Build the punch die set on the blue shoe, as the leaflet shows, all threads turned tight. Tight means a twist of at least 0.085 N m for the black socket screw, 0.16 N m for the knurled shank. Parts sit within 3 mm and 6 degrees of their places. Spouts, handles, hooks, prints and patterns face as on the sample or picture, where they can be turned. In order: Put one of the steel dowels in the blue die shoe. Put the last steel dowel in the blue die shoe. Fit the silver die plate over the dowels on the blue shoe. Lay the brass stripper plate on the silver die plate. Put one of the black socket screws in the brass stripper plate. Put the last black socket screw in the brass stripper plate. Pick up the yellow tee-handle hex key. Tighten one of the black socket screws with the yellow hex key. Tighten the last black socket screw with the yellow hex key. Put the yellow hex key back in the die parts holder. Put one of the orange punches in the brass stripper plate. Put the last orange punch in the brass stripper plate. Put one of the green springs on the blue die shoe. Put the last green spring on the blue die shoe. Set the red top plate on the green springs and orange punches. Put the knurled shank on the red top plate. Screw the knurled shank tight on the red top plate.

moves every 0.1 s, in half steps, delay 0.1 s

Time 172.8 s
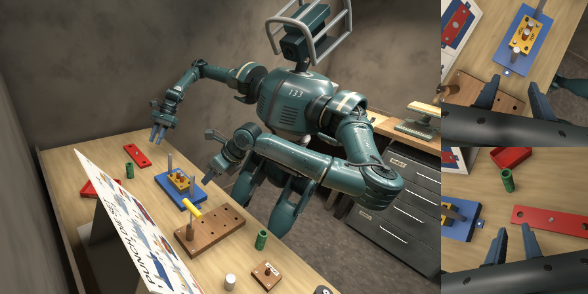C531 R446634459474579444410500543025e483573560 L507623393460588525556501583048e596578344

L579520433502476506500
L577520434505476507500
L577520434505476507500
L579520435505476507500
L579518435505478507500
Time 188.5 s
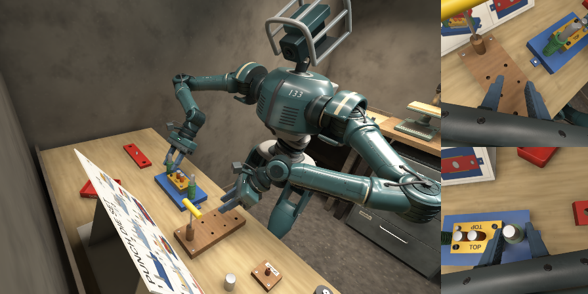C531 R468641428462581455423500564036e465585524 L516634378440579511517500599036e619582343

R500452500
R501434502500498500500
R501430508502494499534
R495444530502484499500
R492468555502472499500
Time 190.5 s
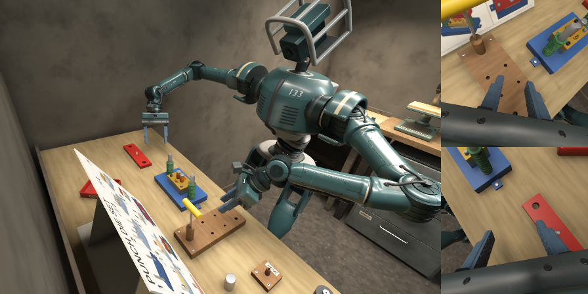C531 R445638465516587453406499466070e477574553 L516634378440579510517500599036e619582343

R431518494505462502500
R438520495504466500500
R445520497503472501500
R462526498503482501500
R480530499503490501500
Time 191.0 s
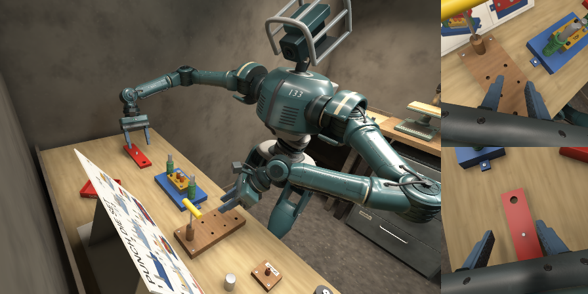C531 R428644464530588464421501438070e466578533 L516634378440579510517500599036e619582343

R492522501
hold
hold
hold
R502514499
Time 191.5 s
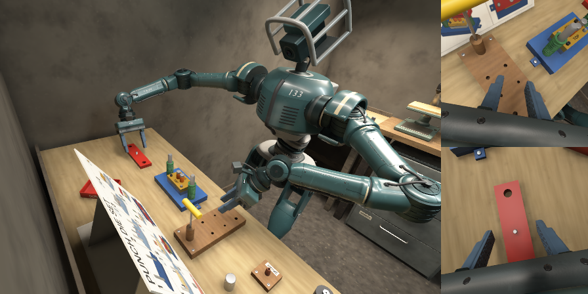C531 R426648464531589466424501435070e465580529 L516634378440579511517500599036e619582343

R502530499
R504536498498500501500
R502532499
R502518499
hold
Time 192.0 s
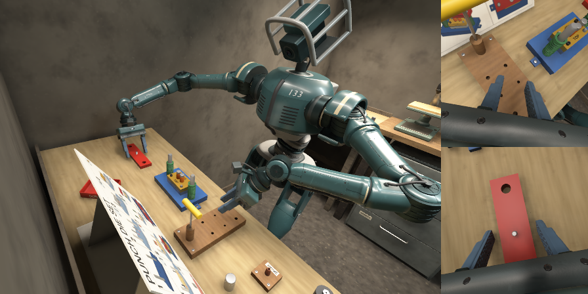C531 R426655463531589465424501435070e465583528 L516634378440579511517500599036e619582343

hold
R500500500
R500500500500500500460
R500500500500500500460
R500500500500500500460
R500500500500500500460
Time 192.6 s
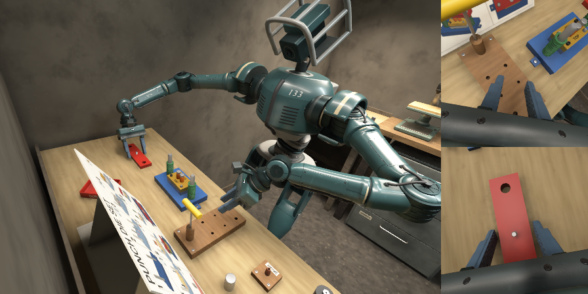C531 R426655463531589465424501435056e465583528 L516634378440579511517500599036e619582343

R500500500500500500490
R500500500500500500490
R500500500500500500490
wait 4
R503478501
R506454500
R518424497
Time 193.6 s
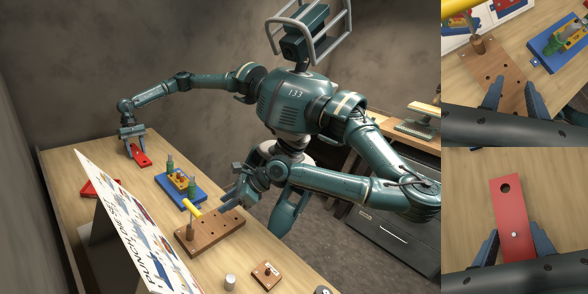C531 R427654464531589466424501435050e465583528 L516634378440579511517500599036e619582343

R539406501
R565418501
R587442501
R600464500
R602472497
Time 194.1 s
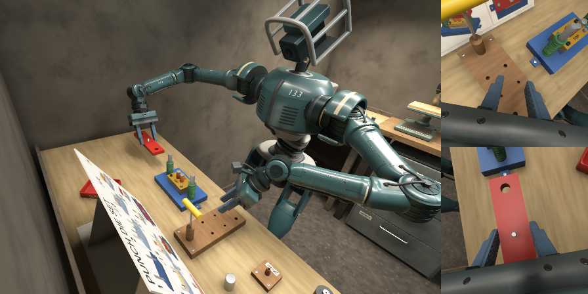C531 R442636464530589465424500435050e470576541 L516634378440579511517500599036e619582343

R600474485
R596474471
R589472453e495490493
R581472439e484494472
R571472426e473498450
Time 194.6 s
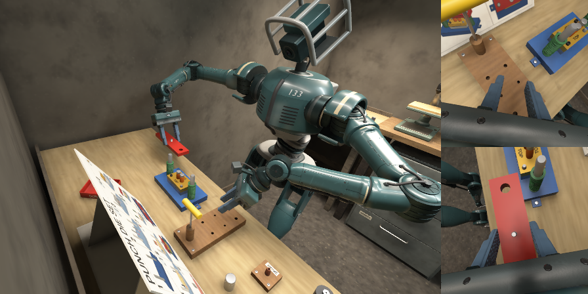C531 R468631456530589465424500435050e473573548 L516634378440579511517500599036e619582343

R562474419e468498437
R552474412e466494421
R545474408
R538474407
R532478414498500501500
